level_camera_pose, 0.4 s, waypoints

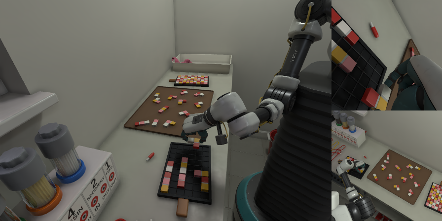R 76 467 516, 6 95 31, -97 -2 23, 27, tips 15 17 124, 15 74 126, 7 45 63, -10 43 56, -22 42 51. Base. Camera 526, -4 53 85, 100 7 0
R519617379506595531403498523027t500500500i500500500m500500500r500500500l500500500 B500500500

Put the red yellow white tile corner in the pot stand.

R519617379506595531403498523012t500511498i501489498 B498499530
